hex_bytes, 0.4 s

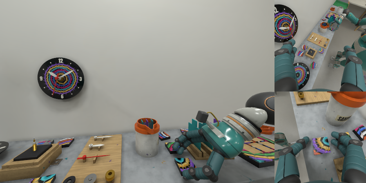R 131 206 250, -71 68 21, 15 -15 98, 59, tips 0 -39 146, 12 37 147, -12 37 147. L -359 -112 173, 72 58 38, 52 -8 -85, 126, tips 0 75 145, 12 -74 147, -12 -74 147. Base. Camera 237, 0 5 100, 100 0 0

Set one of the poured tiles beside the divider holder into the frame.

7AD7F384D80E7EF7EBB9D8008A17FE8007698048007687FE800800800800800800000800800800800800800800800800800800800
